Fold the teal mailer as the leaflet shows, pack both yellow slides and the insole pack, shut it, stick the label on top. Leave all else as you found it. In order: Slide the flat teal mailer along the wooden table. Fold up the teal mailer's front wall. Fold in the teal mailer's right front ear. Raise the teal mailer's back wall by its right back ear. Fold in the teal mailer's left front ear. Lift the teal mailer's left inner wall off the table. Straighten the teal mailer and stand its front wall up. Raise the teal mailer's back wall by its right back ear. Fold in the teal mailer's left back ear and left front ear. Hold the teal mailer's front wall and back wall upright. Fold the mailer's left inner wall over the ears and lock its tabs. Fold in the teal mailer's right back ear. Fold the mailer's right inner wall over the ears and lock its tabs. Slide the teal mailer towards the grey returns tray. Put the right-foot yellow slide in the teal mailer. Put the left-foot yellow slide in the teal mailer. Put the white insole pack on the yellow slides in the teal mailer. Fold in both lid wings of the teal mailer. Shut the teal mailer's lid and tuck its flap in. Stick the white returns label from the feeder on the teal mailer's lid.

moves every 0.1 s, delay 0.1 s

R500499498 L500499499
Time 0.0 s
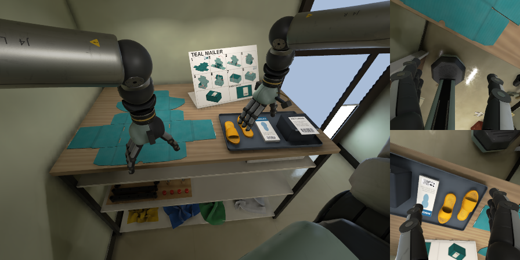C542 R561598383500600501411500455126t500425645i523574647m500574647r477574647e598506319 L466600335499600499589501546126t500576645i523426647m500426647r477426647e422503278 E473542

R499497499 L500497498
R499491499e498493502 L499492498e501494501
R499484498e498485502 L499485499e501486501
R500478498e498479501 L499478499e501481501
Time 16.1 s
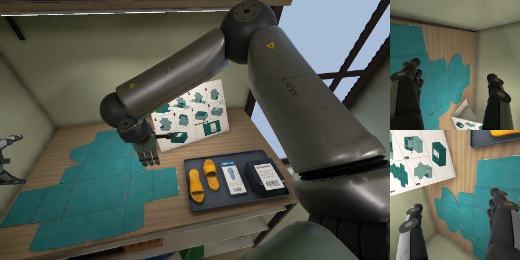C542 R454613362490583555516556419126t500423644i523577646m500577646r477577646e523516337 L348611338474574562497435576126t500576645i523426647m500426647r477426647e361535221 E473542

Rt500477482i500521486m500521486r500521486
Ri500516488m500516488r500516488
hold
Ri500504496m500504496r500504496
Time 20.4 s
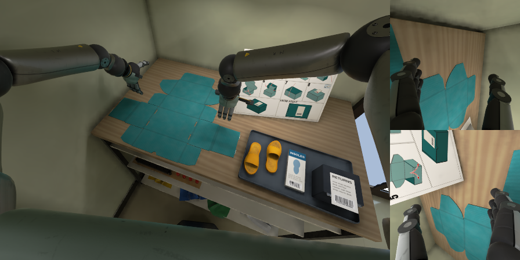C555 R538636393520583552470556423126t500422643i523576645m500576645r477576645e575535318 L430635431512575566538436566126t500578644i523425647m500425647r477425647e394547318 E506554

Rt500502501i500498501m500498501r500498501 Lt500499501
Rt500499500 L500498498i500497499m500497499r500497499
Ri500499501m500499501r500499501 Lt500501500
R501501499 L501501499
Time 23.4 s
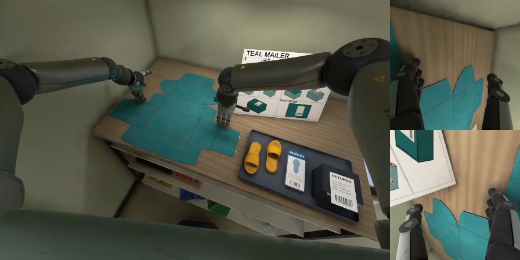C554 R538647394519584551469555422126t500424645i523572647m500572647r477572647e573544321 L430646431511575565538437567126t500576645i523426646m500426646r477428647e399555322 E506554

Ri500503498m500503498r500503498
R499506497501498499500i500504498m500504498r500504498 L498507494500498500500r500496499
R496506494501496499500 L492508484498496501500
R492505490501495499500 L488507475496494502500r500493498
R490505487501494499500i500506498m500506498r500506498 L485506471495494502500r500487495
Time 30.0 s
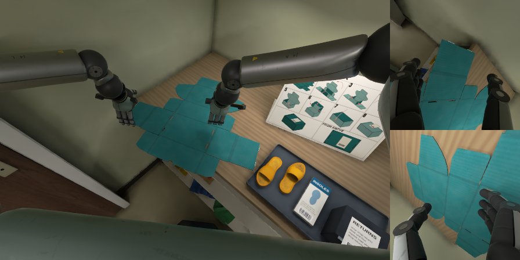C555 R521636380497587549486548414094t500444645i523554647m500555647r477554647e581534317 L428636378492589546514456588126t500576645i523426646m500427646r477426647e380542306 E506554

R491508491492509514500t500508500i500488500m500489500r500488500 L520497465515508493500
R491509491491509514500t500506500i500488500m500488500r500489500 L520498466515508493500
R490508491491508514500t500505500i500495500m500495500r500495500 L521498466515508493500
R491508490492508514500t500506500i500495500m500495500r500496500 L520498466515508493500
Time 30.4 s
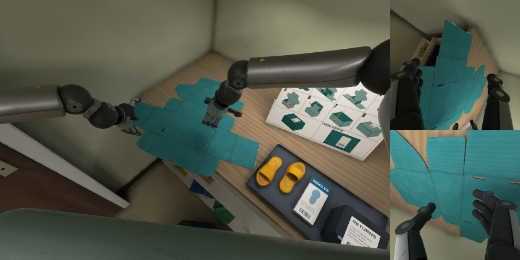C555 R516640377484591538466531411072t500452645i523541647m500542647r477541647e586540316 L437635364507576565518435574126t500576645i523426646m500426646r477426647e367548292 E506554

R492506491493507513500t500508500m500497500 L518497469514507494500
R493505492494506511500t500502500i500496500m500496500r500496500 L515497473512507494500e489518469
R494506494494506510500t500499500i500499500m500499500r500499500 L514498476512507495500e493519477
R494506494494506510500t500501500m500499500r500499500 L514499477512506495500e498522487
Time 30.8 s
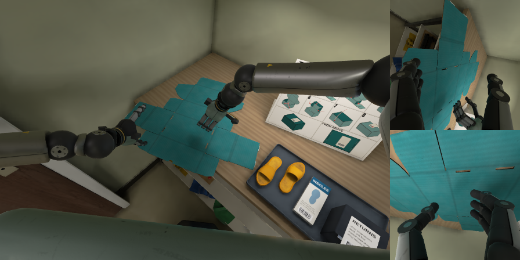C555 R512643374471590531452515413063t500457645i523538647m500538647r477538647e592547315 L444634352520562576518421559126t500576645i523426646m500426646r477426647e360556277 E506554

R494506494494506510500t500504500i500498500m500498500r500498500 L514499476512506495500e502523496
R493508493494506510500t500500499i500501500m500500499r500500499 L516500474514507494500
R491511493494505510500t500503500m500500499r500501500 L518502472516507494500
R491515495495504508500i500501500m500501500r500501500 L518507470515506495500
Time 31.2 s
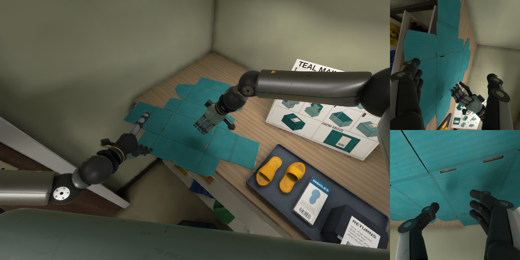C555 R509646371461588526444499417061t500459645i523537647m500537646r477537646e595553314 L451633342531546583516411543126t500576645i523426646m500426646r477426647e360565273 E506554

R493518498498502505500t500502500 L521516466510504497500e516545504
R494517500 L524524467505502498500e518550497
R497513500500500500500 L524531473e520550493
R500507499 L523534487e520543492
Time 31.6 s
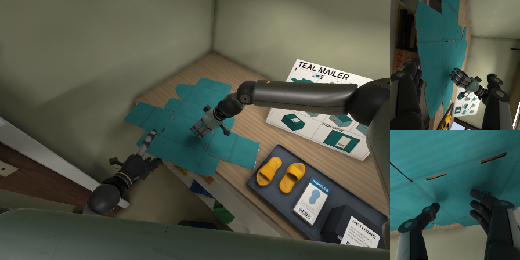C555 R505654371456586524442493419061t500460645i523538646m500538647r477538646e594560313 L460641329537535586514406532126t500576645i523426646m500426646r477426647e366583274 E506554

R501506499 L520535507e519532500
L517533524
L516529533
L515524533
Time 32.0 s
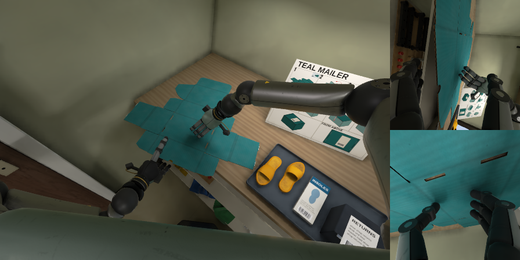C554 R505654371456587523442492419060t500460645i523538646m500538647r477538646e593560314 L468656334537534587513406531126t500576645i523426646m500426646r477426647e375598275 E506554

L514519531
Ri500500502 L511512524
R501505498 L506505513
hold
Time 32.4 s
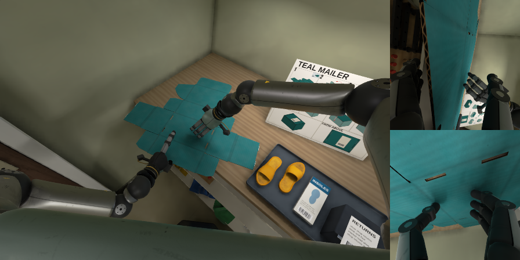C555 R505654371456587523442492419060t500460645i523538646m500538647r477538646e593560314 L473663346537534587513406531126t500576645i523426646m500426646r477426647e381602281 E506554

Ri500500502
hold
R501506498
hold
L500500499
Ri500501502
L500500500
L500500500
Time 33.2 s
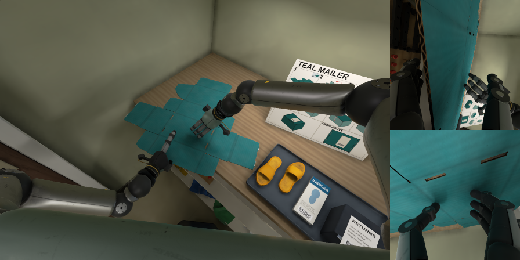C555 R505654371455587523442491419060t500460645i523538646m500538647r477538646e593560314 L473664346537534586514406531126t500576645i523426646m500426646r477426647e382602282 E506554

hold
hold
R501507498
R501508498
hold
R501509498
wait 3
L501490503494500502500
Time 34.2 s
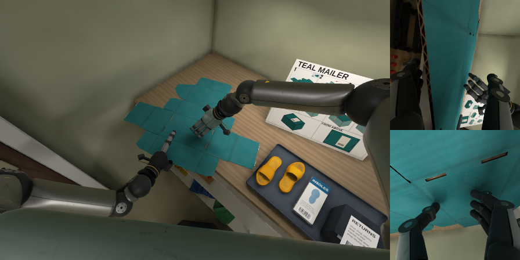C554 R505654372455587522442491419060t500460645i523538646m500538647r477538646e593560314 L472664347537534586514406531126t500576645i523426646m500426646r477426647e381602282 E506554

L503481505488500505500
L504479507485500507500
L505482508484500507500e489468518
L505486508485500506500m500500501e492467521
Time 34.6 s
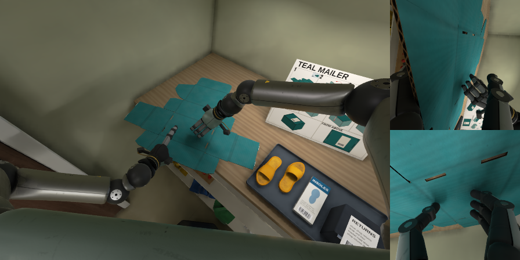C554 R505654372455587522442491419060t500460645i523538646m500538647r477538646e593560315 L474658348534551579520414547126t500576645i523426646m500426646r477426647e378595285 E506554

L506490508486500506500e496469522
R501509498 L505493507487500506500m500500501e500473522
L504494508488500505500e506477524
Ri500502502 L505496508488500505500e512483526
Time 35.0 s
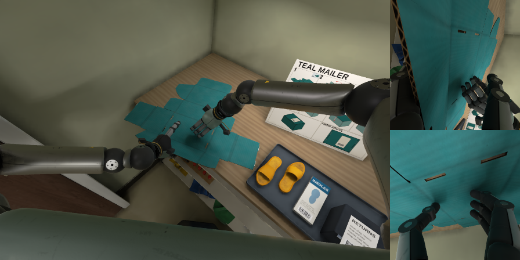C554 R505654372455587522442491419060t500460645i523538646m500538647r477538646e593560315 L475655351530567568527426562126t500576645i523426646m500425647r477426647e376583293 E506554

L505496509487500506500e520485531
L505497510485499507500i500501500m500501500e529485538
L504498512483499508500
L505498513482499508500
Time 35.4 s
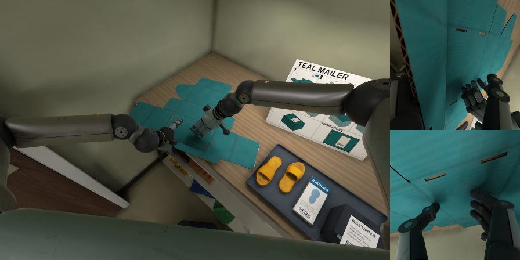C554 R505654372455587522442491419060t500460645i523538646m500538647r477538646e593560315 L476653353524581554533441574126t500576645i523426646m500426647r477426647e382576305 E506554

L505500513482499508500
L506501513482499508500e538484531
Ri500502502 L506503512482499509500i500500501e540485529
L505505511483499509500e538484525
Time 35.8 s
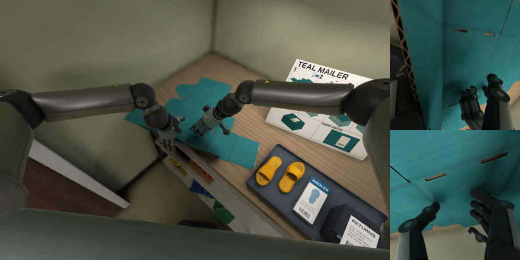C554 R505654372455587523442491419060t500460645i523538646m500538647r477538646e593560315 L477653358514594532538465586126t500576645i523427646m500426647r477426647e395570318 E506554

L504507509485500507500e535486520
Ri500502502 L502510506491500505500e524489513
L500514501496500504500e515496507
L498515499499500503500e509498504
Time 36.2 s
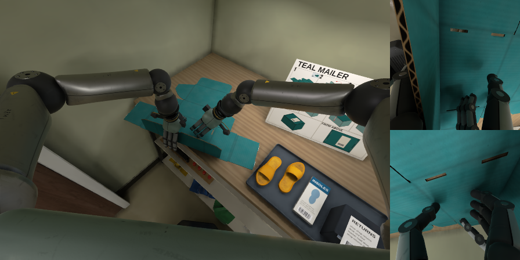C555 R505654371455586522442491419060t500460645i523538646m500538647r477538646e592560314 L478656360505599515540484590126t500576645i523426647m500426647r477426647e408564325 E506554

L498515499i500499499e508500503
L499512500500499501500e505504501
L500509500
L500506499
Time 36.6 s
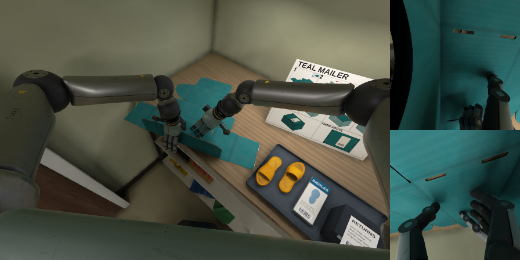C555 R505654372455587523442491419060t500460645i523538646m500538647r477538646e592560314 L477661360503599515539485591126t500576645i523426647m500426647r477426647e411565326 E506554

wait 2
Ri500503502
L500507499
L500509499
Lt500499500
L500510499
hold
Ri500504502 L499510499
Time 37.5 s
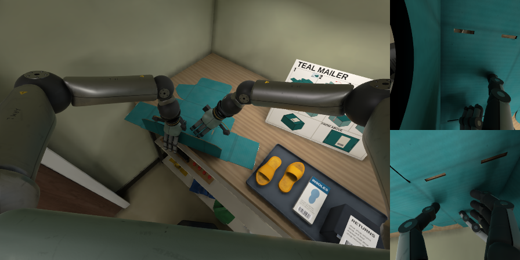C554 R505654372455586523442491419060t500460645i523538647m500538647r477538646e592561315 L478662361503599515539485591126t500576645i523426646m500426647r477426647e411565327 E506554

hold
hold
R504493494501502501500t500502500i500500501m500498500r500498500
R507478489499505504500t500503500i500499500
R506472489497510509500t500507499i500495499m500496500r500497500 Lt500498501
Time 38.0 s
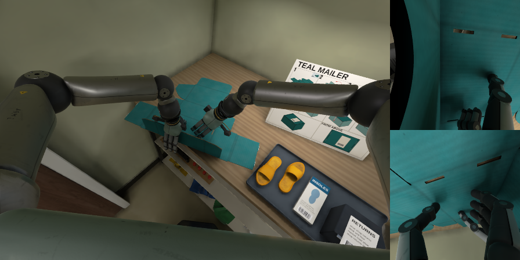C554 R506652370454586523440490421059t500461645i523539648m500538647r477538646e594560314 L478662360503599515539485591126t500576645i523426646m500426647r477426647e411565327 E506554

R506479486494513513500t500511498i500492498m500495499r500495499
R506484485492514516500t500499500i500499500m500499500r500499500
R506485486492515517500t500497500i500501500m500501500
R506485485492515516500t500495501
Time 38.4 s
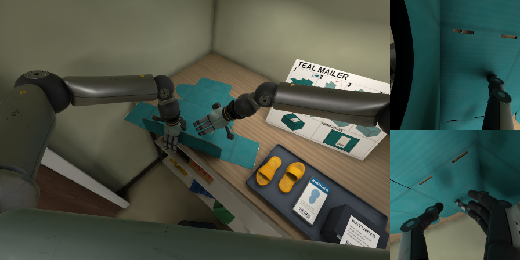C554 R509643364443578525430470435050t500467644i523534646m500534646r477534646e607561306 L477662360503599515539485591126t500576645i523426646m500426647r477426647e411565327 E506554

R505486484492515516500
R505486485492515516500r500501500
R505486485492515516500e522509475
R505485484492514516500e522506474
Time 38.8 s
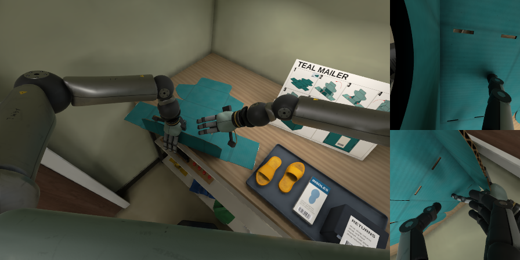C554 R511636358432566531427446457055t500463645i523536647m500536646r477535646e619567295 L477662360503599515539485591126t500576645i523426646m500426647r477426647e411565327 E506554

R505486484492514516500
R505485485492515516500
R505486484492515516500
R504486485492515516500
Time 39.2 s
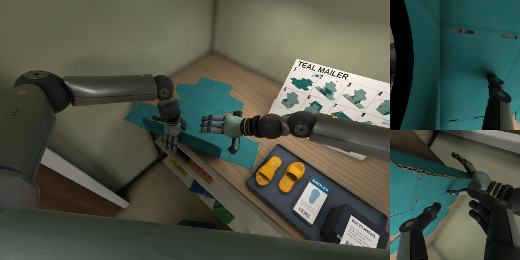C554 R513629351426554540436426480055t500463645i523536647m500536646r477536646e627569284 L477661360503599515539485591126t500576645i523426646m500426647r477426647e411565327 E506554

R504486485492515516500
R504486485492515516500
R503489483492514516500
R501492481494513515500
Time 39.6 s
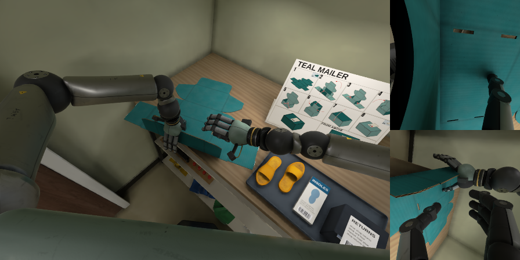C554 R516623345425541551454412503055t500463645i523536647m500536646r477536646e633573273 L477661361503599515539485591126t500576645i523426646m500426647r477426647e411565327 E506554

R500496477495511512500
R497507471497506507500
R495519468499502502500
R498530479e497513494
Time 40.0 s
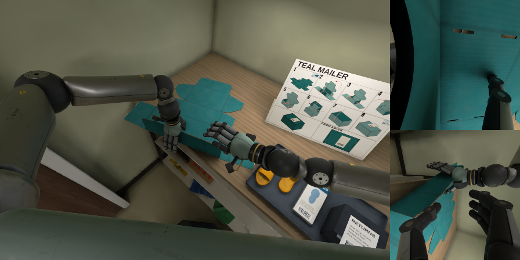C554 R515624334426534558468406514055t500463645i523536647m500536646r477536646e636577264 L477661361503599515539485591126t500576645i523426646m500426647r477426647e411565327 E506554

R502533495
R507527510
R511520519 Lt500498501
R510509529
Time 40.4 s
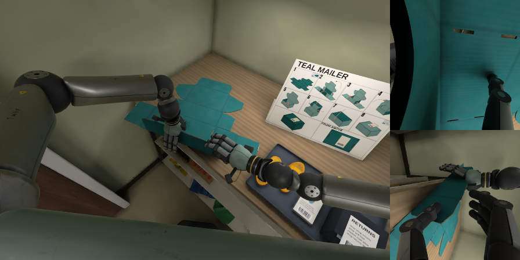C554 R517637333426534558468406514055t500463645i523536647m500536646r477536646e634582262 L477661361503599515539485591126t500576645i523426646m500426647r477426647e411565327 E506554

R506503534
R497501536500497500500t500499500
R487500535500493500500e486502529
R478500529500489500500e483500534
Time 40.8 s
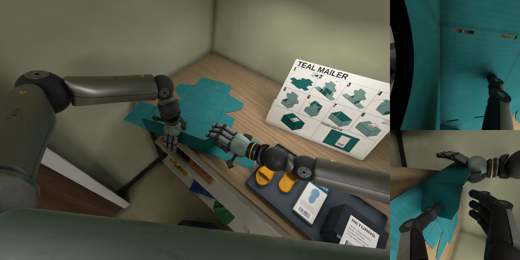C554 R518638347424534556468406513056t500462645i523536647m500536646r477536646e632582268 L477661361503599515539485591126t500576645i523426646m500426647r477426647e411565327 E506554

R471500521500486500500
R466500511500485499500
R465500502500485499500
R470500495500490500500
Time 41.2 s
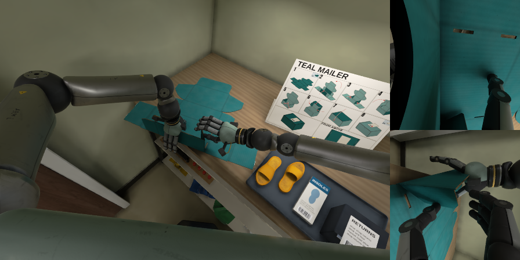C554 R505638354415534539465406506056t500462645i523536647m500536646r477536646e624583282 L477661360503599515539485591126t500576645i523426646m500426647r477426647e411565327 E506554

R479499491500495500500t500499500i500502500m500502500r500502500
R490499491500499500500t500494500i500506500m500506500r500506500
R503499494500501500500t500490500i500509500m500509500r500509500 L499511498501500499500
R524499499500504500500t500485500i500511500m500511500r500511500 L499511498503500498500
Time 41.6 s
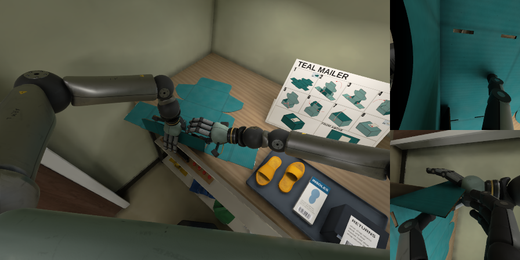C554 R498638351412534533465406504062t500459645i523539647m500539646r477539646e620584286 L477661360503599516539484591126t500576645i523426646m500426647r477426647e411565327 E506554

R543497505500507500500t500482499i500512500m500512500r500512500e521488479 L498511498504500497500t500499501
R551496509500507500500t500480498i500512500m500512500r500512500e523485476 L498511498505500496500
R551496512500507500500t500488499i500511500m500511500r500511500e520486477 L498511498505500495500
R546497519500505501500t500496500e514489484 L498511499505500495500
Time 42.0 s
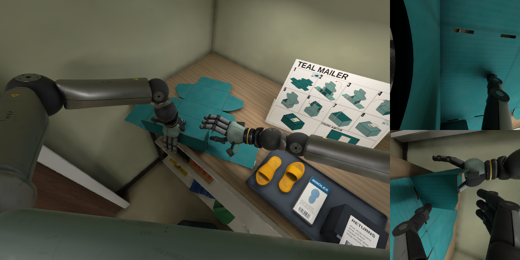C554 R516637354416534541465406507094t500441644i523552647m500552647r477552647e627580278 L477661361508597521538477590126t500575645i523426646m500426647r477426647e406566325 E506554

R541496528501503502500t500501501e507491494 L498511499505500495500
R537496536501501502500 L498511499505500496500
R534495540501500502500 L498510500505500496500t500499500
R533495542501500502500
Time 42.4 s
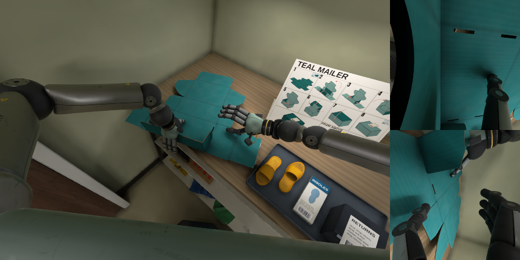C554 R534635367416532545468405507100t500440645i523557647m500557647r477558647e631576275 L477661360514595527537469588126t500576645i523426646m500426647r477426647e401567322 E506554

R533496541501500502500
R531497541
R527502539501500501500
R512517533
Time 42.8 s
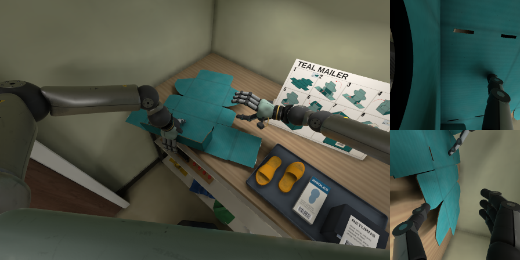C554 R548633384415529545471405506100t500440645i523557647m500558647r477558647e627576281 L477661360516595528536468587126t500576645i523426646m500426647r477426647e399567321 E506554

R498529524
R494523513500501500500
hold
R500501500
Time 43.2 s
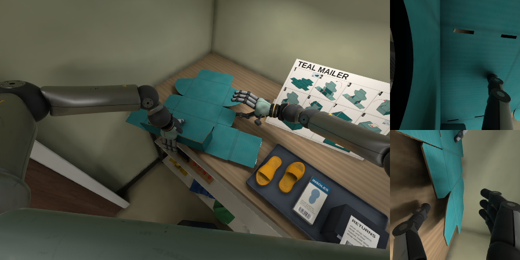C554 R549641393415527545472404506100t500440645i523557647m500558647r477558647e618582289 L477661360516595528536468587126t500576645i523426646m500426647r477426647e399567321 E506554

hold
R497501501 Lt500499500
R485502509
R472504516
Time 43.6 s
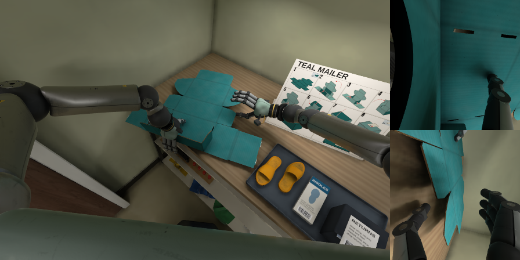C554 R548642393415528546472404506100t500440645i523557647m500558647r477558647e618583289 L477661360516595528536468587126t500576645i523426646m500426647r477426647e399567321 E506554

R466503519501500499500
R467502518e476503520
R470500516
R474500514 L500511500500500500500t500498501
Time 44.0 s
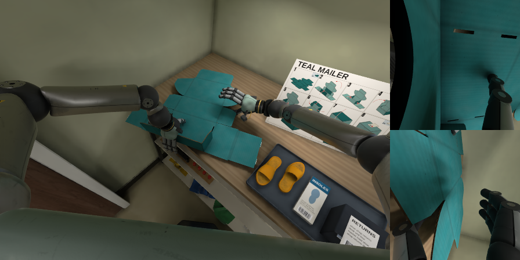C554 R535643401415528545471404505100t500440645i523557647m500558647r477558647e609585297 L477661360516595528536468587126t500576644i523426646m500426647r477426647e399567321 E506554

R484500509 L500511500498500502500
R495500503 L500511500497500503500
L500511501496500504500
L500511500496500505500
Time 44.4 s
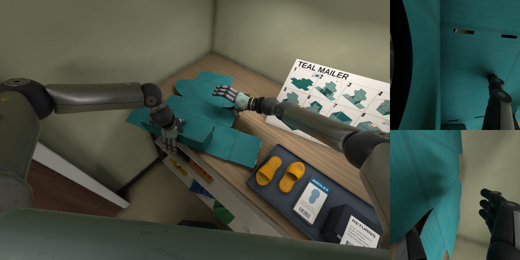C554 R529643404415528546471404505100t500440645i523557647m500558647r477558647e603585301 L477661360513596525537472588126t500576644i523426646m500426647r477426647e401567322 E506554

Rt500501500 L500511500495500505500
R498499499t500500499i500501500m500501500r500501500 L500512499493500506500
R495495493504498498500t500496500i500505500m500505500r500505500 L500512499493500507500
R492490486507496495500t500498500i500502500m500501500r500501500 L500512499493500507500
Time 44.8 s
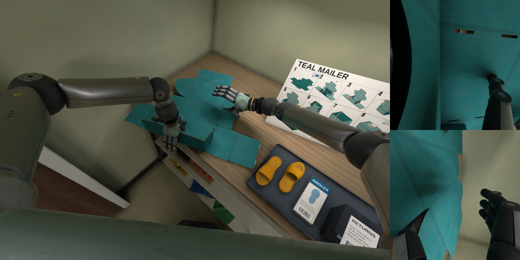C554 R529643403416528546471404504100t500440645i523558647m500558647r477558647e604586300 L477661360505598517539482590126t500576644i523426646m500426647r477426647e408566325 E506554

R490486482509495494500t500496501i500504500m500504500r500504500 L500512499495500505500t500497502
R488485480511495494500t500494500i500506500m500506500r500506500
R487484477513494493500t500494501i500508500m500508500r500508500
R486484475514494494500t500499501i500500499m500500499r500500499
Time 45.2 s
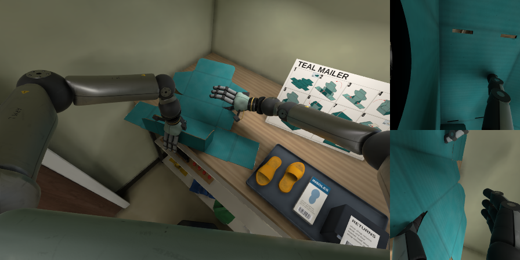C554 R526636396415528544462409486114t500432644i523564647m500564647r477564647e610581297 L477661360502599514540486590126t500576645i523426646m500426647r477426647e412565327 E506554

R486488475514494495500t500499500i500501500m500501500r500501500 L499512498
R486492475515494495500t500500501e510492494
R487496476515495495500t500496500i500506500m500506500r500506500e508494495 Lt500497501
R489499477515495495500t500497501i500507500m500508500r500508500e507497494
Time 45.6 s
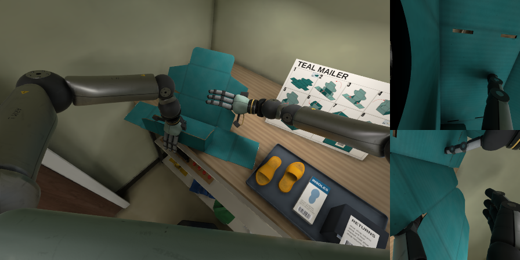C554 R522631387414527543455419461120t500428644i523566647m500566647r477566647e616576294 L477661361502599514540486590126t500576645i523426646m500426647r477426647e411565327 E506554

R491502479515494495500t500498500i500510498m500510498r500510498e505502494
R492505480515494496500t500505502i500499500m500499500r500499500e504505493
R492507480516495497500t500503502i500501500m500500501r500500501e503506494
R492508480515495496500t500502501i500503499m500503499r500503499
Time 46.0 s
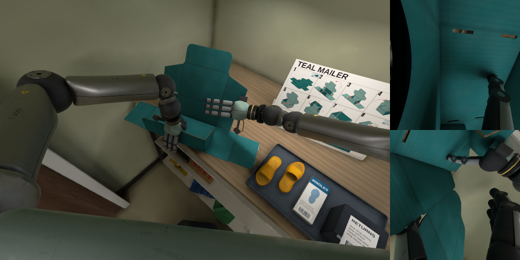C554 R520630379413524543453436439126t500426644i523572646m500573646r477573646e619575292 L477662361502599514540486591126t500576645i523426646m500426647r477426647e412565327 E506554

R490510479515496496500t500499500i500508497m500508497r500508497
R489511479515496497500t500498499
R489510480510496499500 Lt500496501
R489510481505497501500t500500501
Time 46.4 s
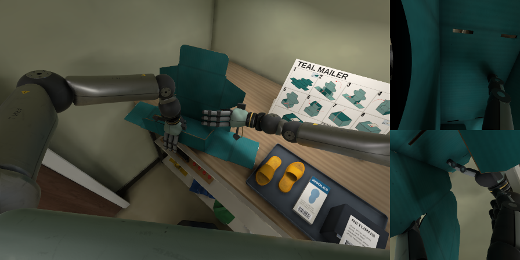C554 R517631372412520543453458422126t500424644i523579644m500579644r477579644e621575290 L477662361502599514540486591126t500576645i523426646m500426647r477426647e412565328 E506554

R489510482502498502500t500502501
R489510483501498502500 Lt500496502
R492507490500498502500t500504502
R496504496t500502501
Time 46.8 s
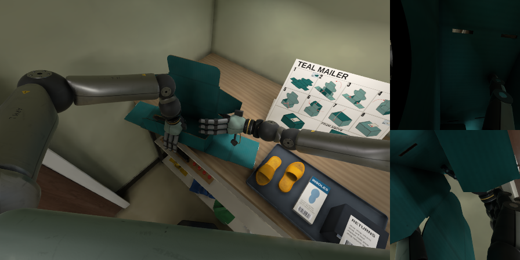C554 R514633366411519541455463419126t500425644i523579643m500580643r477580643e622576288 L477661361502599514540487591126t500576644i523426646m500426647r477426647e412565327 E506554

hold
hold
Rt500501500
R498504500t500499500
R499507502
